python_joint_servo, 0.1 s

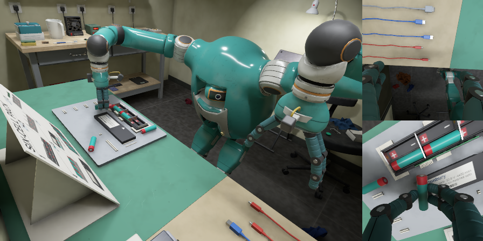R joints 104 75 -65 105 96 -94 -14, 511 -248 886, 0 -2 -100, 37 93 -2, 13, tips 0 -15 145, 12 15 147, -12 15 147. L joints 153 103 -105 100 -69 104 -63, 441 419 1036, 0 0 -100, 0 -100 0, 126, tips 0 75 145, 12 -74 147, -12 -74 147. Torso joints 372. Base. Camera 855 503 1324, -63 -58 -52, -72 69 10
right.servo_j([1.812, 1.314, -1.132, 1.831, 1.669, -1.648, -0.241])
right.gripper.move(0.013)
right.move_thumb(0.000, -0.015, 0.145)
right.move_index(0.012, 0.015, 0.147)
right.move_middle(-0.012, 0.015, 0.147)
left.servo_j([2.670, 1.805, -1.839, 1.754, -1.207, 1.811, -1.096])
left.gripper.move(0.126)
left.move_thumb(0.000, 0.075, 0.145)
left.move_index(0.012, -0.074, 0.147)
left.move_middle(-0.012, -0.074, 0.147)
torso.move(0.372)
base.move(0.000, 0.000, 0.000)

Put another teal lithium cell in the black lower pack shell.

right.servo_j([1.859, 1.252, -1.158, 1.902, 1.651, -1.679, -0.567])
right.gripper.move(0.000)
right.move_thumb(0.000, -0.006, 0.142)
right.move_index(0.012, 0.007, 0.144)
right.move_middle(-0.012, 0.009, 0.144)
left.servo_j([2.675, 1.806, -1.836, 1.752, -1.206, 1.816, -1.096])
torso.move(0.371)
